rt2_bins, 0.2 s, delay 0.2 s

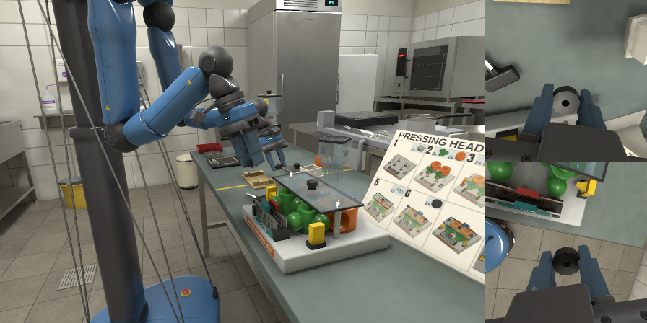R 373 -336 1033, 32 -12 -94, 62 -73 30, 31. L 497 46 898, 32 -12 -94, 94 13 30, 31. Base. Camera 330 -952 1208, 3 96 -28, 100 -4 -3

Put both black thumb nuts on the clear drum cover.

0 128 128 128 128 128 128 198 128 128 128 127 128 128 198 128 129 128
